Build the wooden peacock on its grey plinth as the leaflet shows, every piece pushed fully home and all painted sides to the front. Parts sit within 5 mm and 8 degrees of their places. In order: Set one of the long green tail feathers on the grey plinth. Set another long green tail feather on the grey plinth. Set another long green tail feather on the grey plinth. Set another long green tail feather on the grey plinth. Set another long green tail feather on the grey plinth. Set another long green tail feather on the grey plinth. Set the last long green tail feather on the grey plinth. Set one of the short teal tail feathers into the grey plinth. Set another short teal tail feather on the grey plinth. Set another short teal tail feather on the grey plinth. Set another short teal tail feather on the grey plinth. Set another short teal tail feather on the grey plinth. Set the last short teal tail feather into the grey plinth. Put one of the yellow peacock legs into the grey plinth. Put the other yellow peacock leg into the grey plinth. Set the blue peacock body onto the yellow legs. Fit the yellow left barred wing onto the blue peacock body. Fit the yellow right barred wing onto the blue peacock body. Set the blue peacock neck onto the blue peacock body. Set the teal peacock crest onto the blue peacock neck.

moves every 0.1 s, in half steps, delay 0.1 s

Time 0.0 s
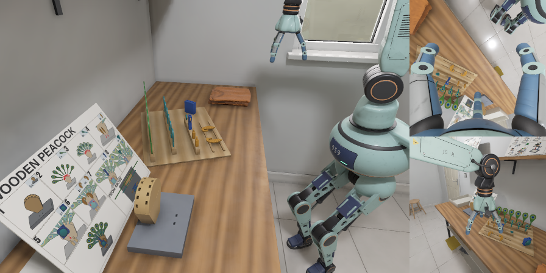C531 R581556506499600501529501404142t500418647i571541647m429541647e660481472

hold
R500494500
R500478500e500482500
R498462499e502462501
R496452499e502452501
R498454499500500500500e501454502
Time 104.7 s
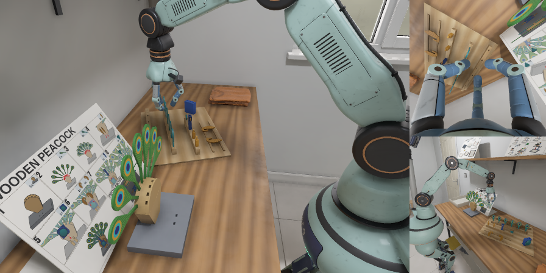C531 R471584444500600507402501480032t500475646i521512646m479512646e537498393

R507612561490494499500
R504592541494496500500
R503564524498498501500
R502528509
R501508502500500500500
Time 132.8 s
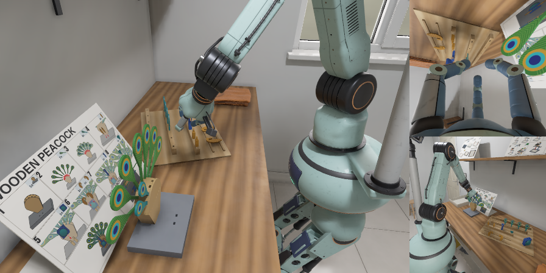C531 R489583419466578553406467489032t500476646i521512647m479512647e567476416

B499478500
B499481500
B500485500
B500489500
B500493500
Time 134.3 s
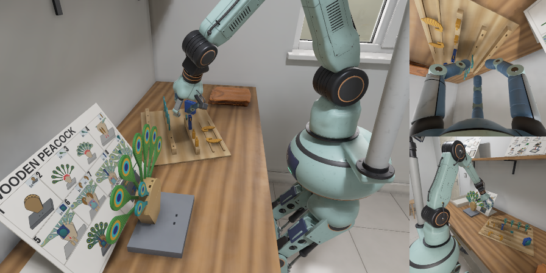C531 R480590453478592532403481487032t500476646i521512647m479512647e560480439

R444532619469486476500
R444544617469486476500
R449556608471488479500
R464556579479490485500
R476548551486494492500
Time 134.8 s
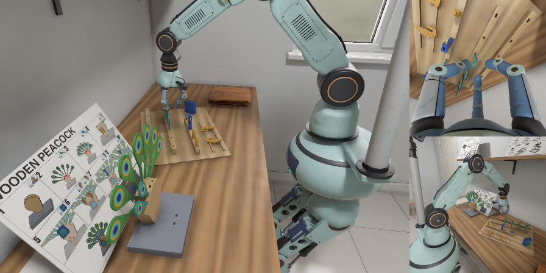C531 R466602483497600504402498479032t500476646i521512647m479512647e539500458

R489528522495496496500
hold
hold
hold
hold
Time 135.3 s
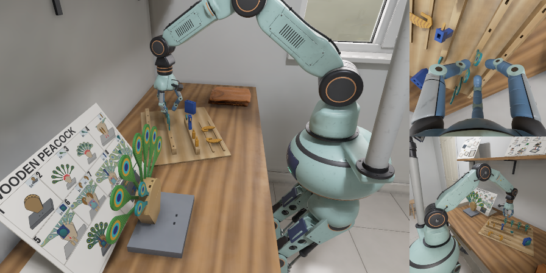C531 R464607488500600500403500476032t500476646i521512647m479512647e536504461

hold
hold
R500506500t500504500i496497500m505498500
R500516500
R499528498500502500500t500505500i496497500m505497500
R499534496499502502500t500505500i495498500m505497500
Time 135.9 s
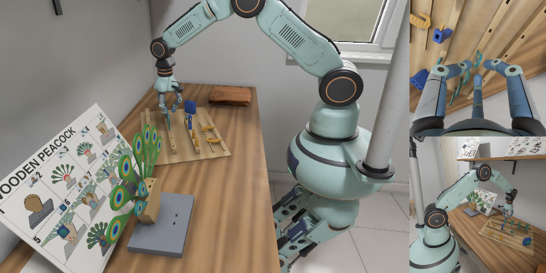C531 R464610487500600500403500476024t500480646i517510647m483510647e535506461

R499530498t500504500i495498500m505497500
R498518499t500505500i495498500m505497500
R500510500t500504500i495497500m505497500
Rt500505500i495497500m505497500
Rt500505500i495497499m505497499
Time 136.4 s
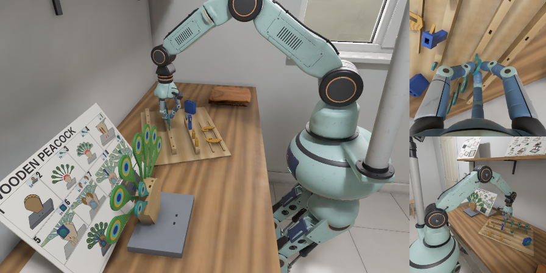C531 R464615487499600500403499477009t500487647i511507647m490506647e534507462

Rt500499500i495497499
Ri495496499m500499499
hold
Rt500506498i495497497m506496497
Rt500517491i484490487m520489487
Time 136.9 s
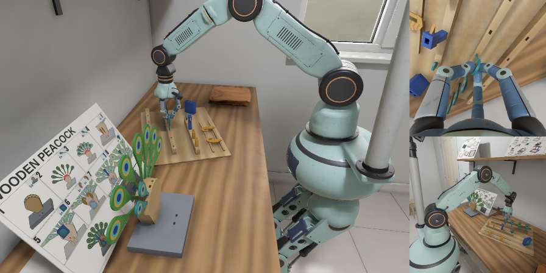C531 R464615487499600500403499477005t500486647i506504647m492505646e534507462

R500500500t500526484i473484475m530483475
Rt500528482i470482471m531481471
R500498500t500526483
R500488500m530482472
R500474500
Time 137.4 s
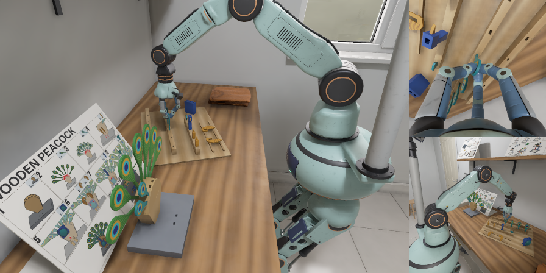C531 R464614487499600500403499477000t500489646i505504645m495504645e534507462

R501452498
R502436494500502500500
R507438477502502501500
R514448454502504501500
R521462421503506503500
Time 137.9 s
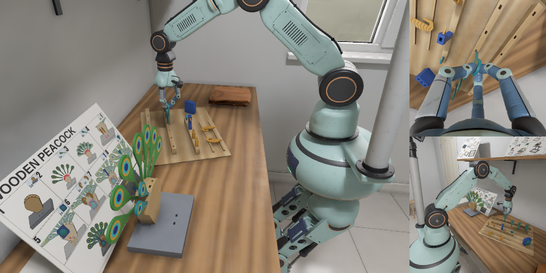C531 R466600482498600501402499479000t500489646i505504645m495504645e540498457

R526470397503508503500
R528474385503508503500
R526474378505508504500
R523472380505508504500
R521472381503508503500
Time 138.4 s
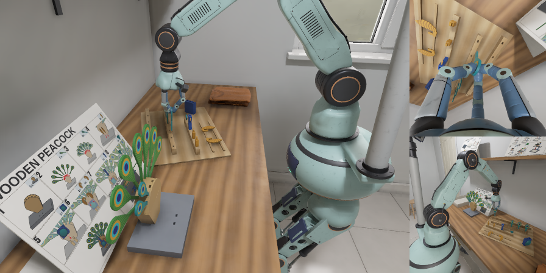C531 R473592451494600506401495486000t500489646i505504645m495504645e551486443

R521474381503510503500
R521474381503510503500
R519474379503508503500
R519474380503508503500
R518474378505508504500
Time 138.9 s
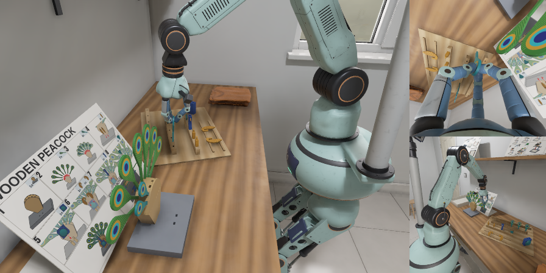C531 R478585418491599511401492494000t500489646i505504645m495504645e558482430

R517472380505508504500
R518472378503510503500
R517474380503510503500
R515476379505508504500
R509476379505508504500
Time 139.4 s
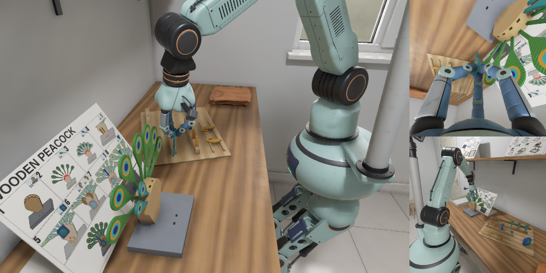C531 R483577386489598517401488502000t500489646i505504645m495504645e559484417

R486476387503508503500
R460482403503508503500
R440504428501506502500
R434526455502504501500
R452534479500502500500
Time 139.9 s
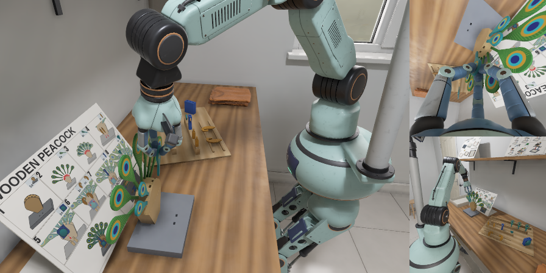C531 R473576363488597521401486508000t500489646i505504645m495504645e548499401

R476530495
R491516502
hold
hold
hold
hold
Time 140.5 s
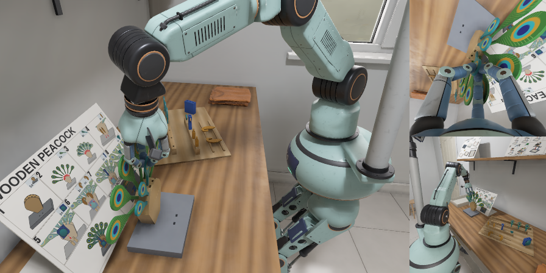C531 R469580362488597520401486509000t500489646i505504645m495504645e545502400

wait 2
R502502501500502500500
R506504500498504499500
R508506500498504499500
R503506503
R499506504
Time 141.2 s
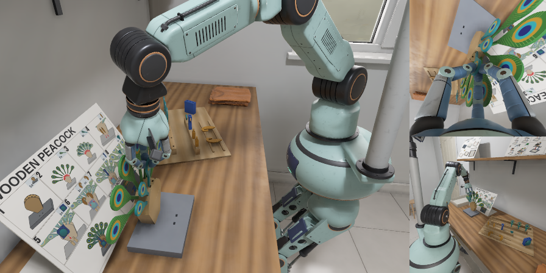C531 R471581362489597520402486511000t500489646i505504645m495504645e546502400

R496508505
R498508506
R499508504
R498506501501498504500
R498506501502498515500
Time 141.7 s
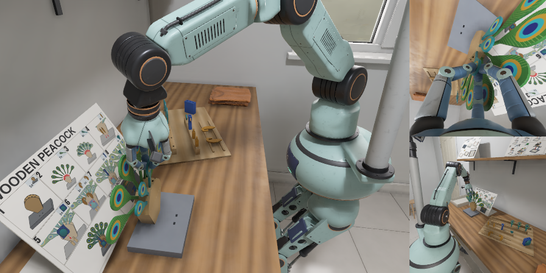C531 R470583363488597520402486511000t500489646i505504645m495504645e545502400

R498506501502496521500
R498508501503496524500
R496508501502496521500
R496510501503496518500
R497510503502496513500
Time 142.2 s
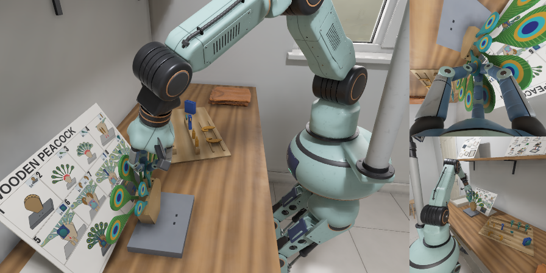C531 R469585363470593521405468507000t500490645i505505645m495505645e550496401

R499512504
R499512504
R499514502
R498512501
R498510501
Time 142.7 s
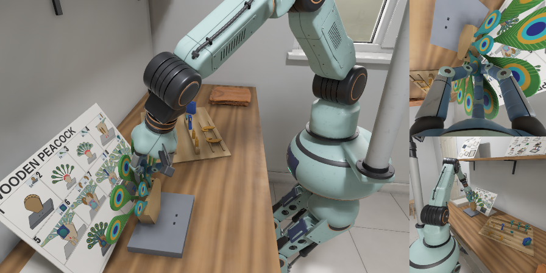C531 R468588364467592521407465506000t500490645i505505646m495505646e550496401

R499506502
Rm530480471
hold
hold
R500500500
hold
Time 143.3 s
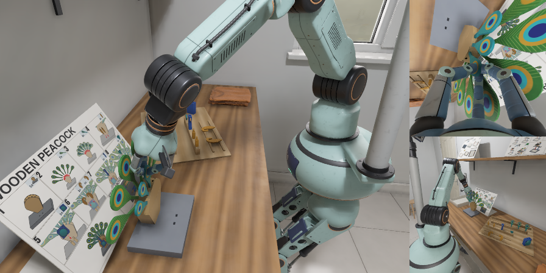C531 R468588364466592521407465506000t500491644i505505646m495506646e550496401

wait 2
R498502499t500523485i471481472m529480472
R498504501t500515491i480486482m520486482
R497506503t500499498i500497495m500497495
Rt500487502i515505501m485505501
R499506502t500485503i517506502m483506502
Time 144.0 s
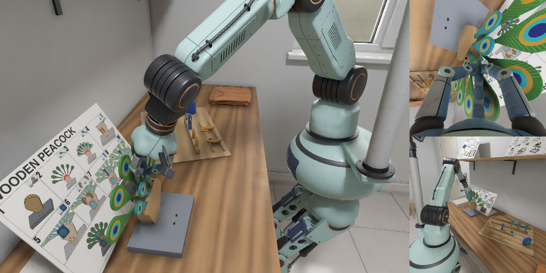C531 R468588364466592521407465506003t500489644i506506644m494506644e550497401

Rt500486503i516506503m484506503
Rt500495501i508504501m492504501
Ri503502500m498502500
R500498500t500502500i501502500
R503488497i500502500m501501500
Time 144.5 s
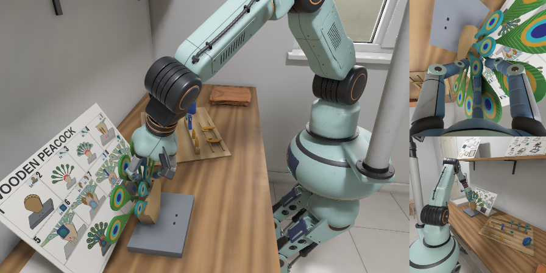C531 R468589364466592521407464506034t500475647i522511646m478512647e550496401

R508476494i499502500m502501500
R517458492i499501500m501500500
R529450494i499499500
R548462512499500498500
R564484536497498495500
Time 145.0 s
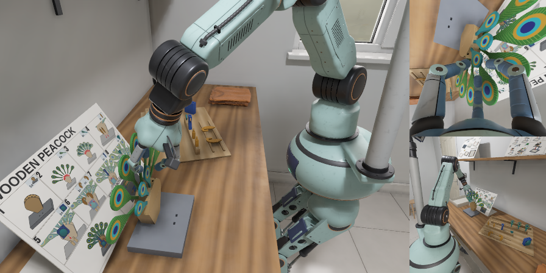C531 R473580363466592521407464506032t500476647i521513646m479512646e556490404

R564500565498494493500
R551510588498494491500
R522516609497494491500
R494520619495492488500
R481520626495492488500
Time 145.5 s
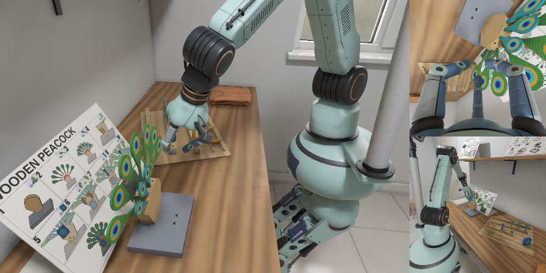C531 R485582385471594517405470501032t500476647i521512646m479512646e564480420

R477520625497492491500
R477520627497492491500
R477520625497492491500
R477520625497492491500
R476520624497492491500
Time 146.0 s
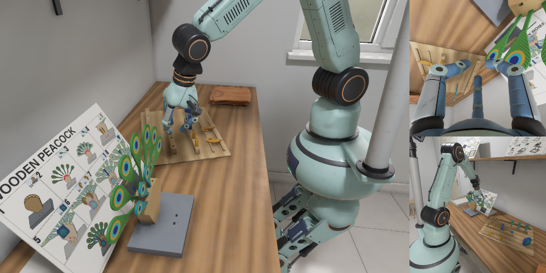C531 R479587419479597510402479495032t500476647i521512646m479512646e562479432

R476520624497492491500
R475520626498490491500
R476520624498490491500
R474520624497492491500
R474520624497492491500
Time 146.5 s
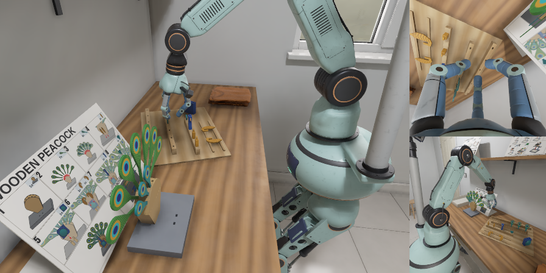C531 R473593453487599505402488487032t500476647i521512646m479512646e552486445

R474520624498492491500
R472520621498492491500
R470524621498492491500
R468536620498492491500
R467546609498492493500
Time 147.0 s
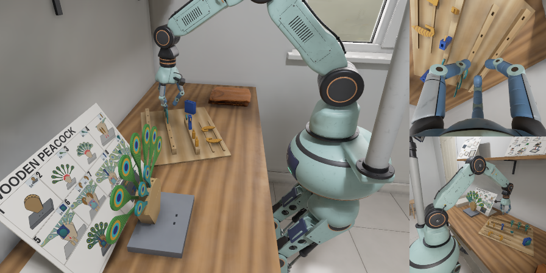C531 R465599487496600502402497479032t500476647i521512646m479512646e539501461

R474548580497494495500
R483542549
R491524522
R498506508502500501500
hold
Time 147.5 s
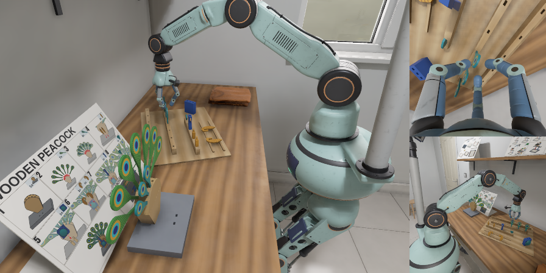C531 R460608503500600500403500476032t500476647i521512646m479512646e533513469

hold
hold
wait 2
R501514498t500505500i496498500m504497500
R501526498
R502532501499502502500t500506500i496498500m504497500
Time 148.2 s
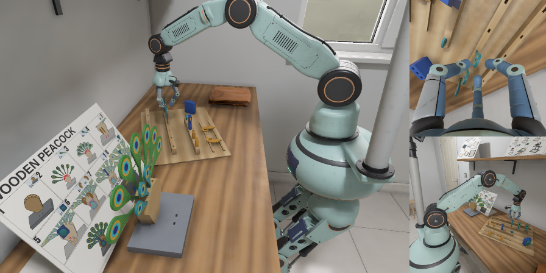C531 R460610502500600500403500476028t500479647i519511647m481511647e532514469

R502528501t500506500i496498500m504498500
R502518501t500505500i496498500m504498500
Rt500505500i496498500m504498500
Rt500506500i496497500m504497500
R500500500t500505500i496497500m504497500
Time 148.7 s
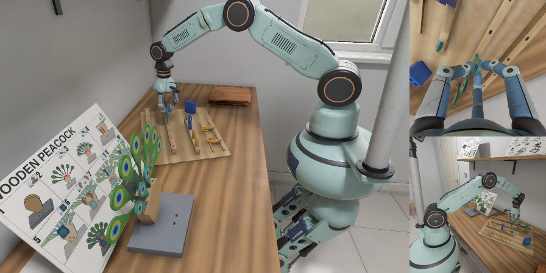C531 R460615503499600500403499477014t500487647i514508647m486508647e532515470

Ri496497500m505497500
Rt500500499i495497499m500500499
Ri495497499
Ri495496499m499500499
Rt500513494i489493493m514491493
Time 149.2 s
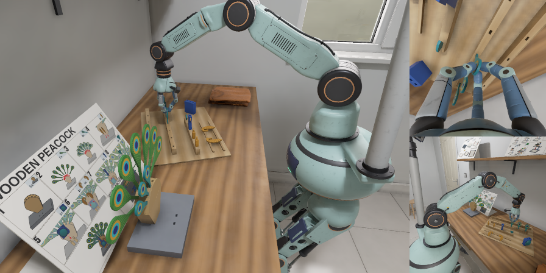C531 R460615503499600500403499477008t500487647i509506647m488507646e532515470

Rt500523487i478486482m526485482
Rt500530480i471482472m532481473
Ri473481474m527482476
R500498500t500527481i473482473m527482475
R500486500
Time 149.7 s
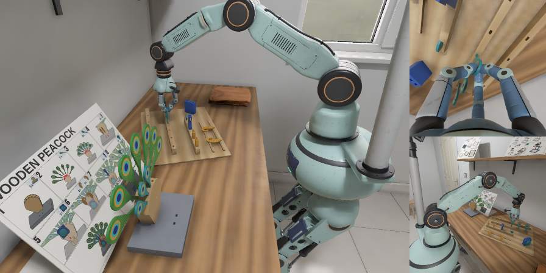C531 R460615503499600500403499477000t500490646i505505645m495505644e532515470

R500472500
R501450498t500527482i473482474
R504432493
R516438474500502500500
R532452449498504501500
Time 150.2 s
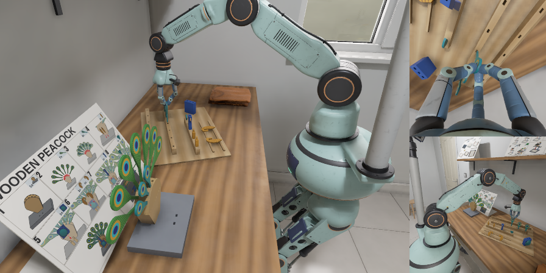C531 R461603501499600500403499477000t500491646i505505645m495505644e536507467

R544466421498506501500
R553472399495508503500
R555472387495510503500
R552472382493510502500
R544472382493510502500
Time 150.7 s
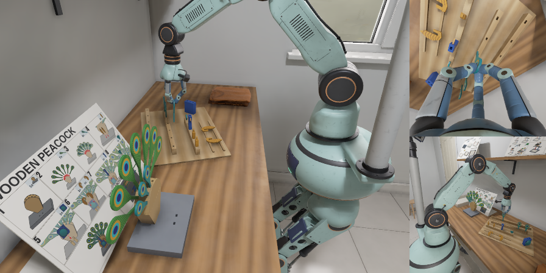C531 R474594476496600497401495484000t500491646i505505645m495505644e550488453

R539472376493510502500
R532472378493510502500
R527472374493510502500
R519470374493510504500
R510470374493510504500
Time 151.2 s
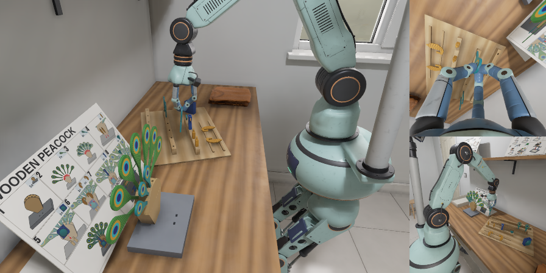C531 R483587443492599493401491494000t500491646i505505645m495505644e563478441

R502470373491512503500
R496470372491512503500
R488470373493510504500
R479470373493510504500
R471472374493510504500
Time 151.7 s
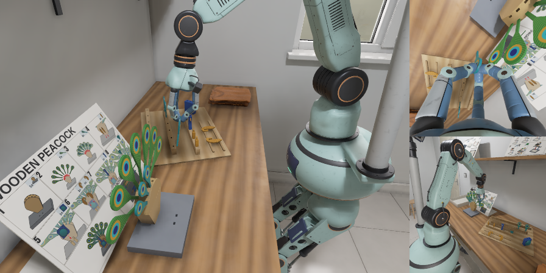C531 R483578409487598488401487505000t500491646i505505645m495505644e566477432

R463476378493510504500
R460494390493510502500
R457514406494508500500
R469526436
R483528466496502501500
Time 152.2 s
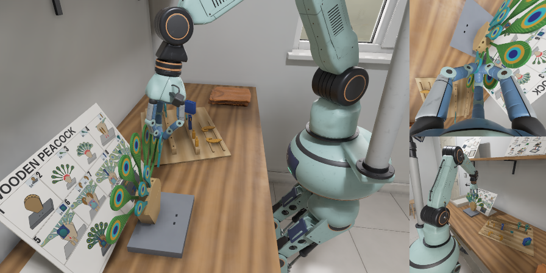C531 R474577380484598484402486514000t500491646i505505645m495505644e556484422

R493518489
hold
hold
hold
hold
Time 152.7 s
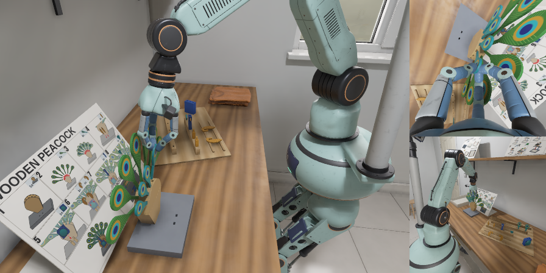C531 R472580377484597483402486515000t500491646i505505645m495505644e555485421

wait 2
R501500498498500499500
R502500499494502498500
R504500499494504498500
R502502501
R499506502
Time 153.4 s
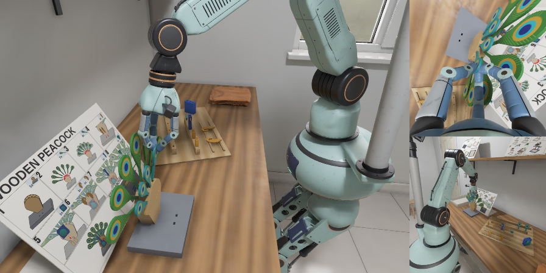C531 R473580377484597480402488517000t500491646i505505645m495505644e555485421

R498510501
R498510501
R498508499
R498506499500500506500
R496506499502502515500
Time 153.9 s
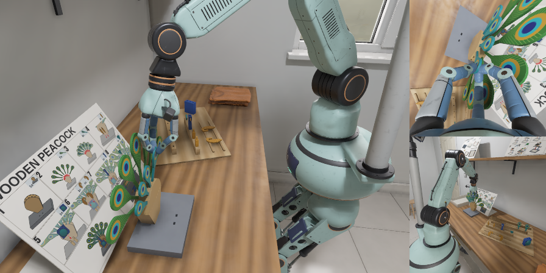C531 R472582377483596480402486517000t500491646i505505645m495505644e555485421

R494506498504504522500
R494508498503506524500
R494510498504506522500
R496510499503504518500
R496510499500502513500
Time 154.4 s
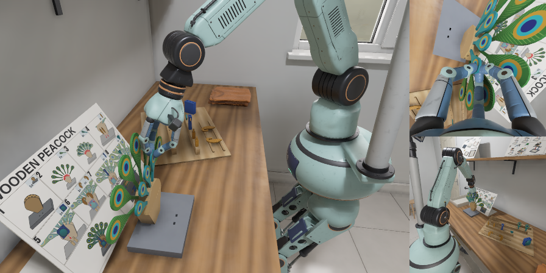C531 R470584377465592484407468520001t500491646i505506645m495507644e559483421

R498510499
R497512497
R497512497501500502500i472480473m527480474
R499512498
R498510499
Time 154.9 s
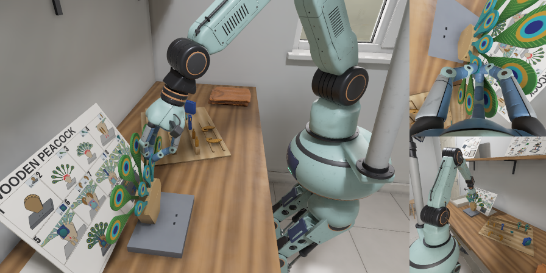C531 R470587376462591484408465520001t500492645i505507645m495507645e558483420

hold
R498506499
hold
hold
R498500499
hold
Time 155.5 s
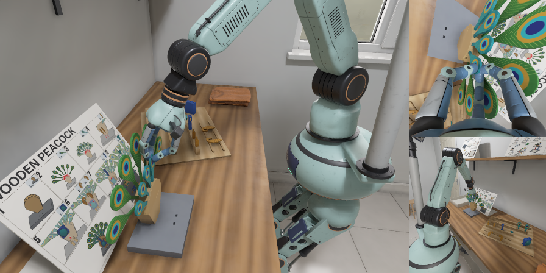C531 R470587376462591484408465520001t500492645i505507645m495507645e558483420

R498502499
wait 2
R498500499
Ri473480473
Rm526480474
Ri474480473m525480474
R500500500i475480473
Rm524480474
Ri476480473m523480474
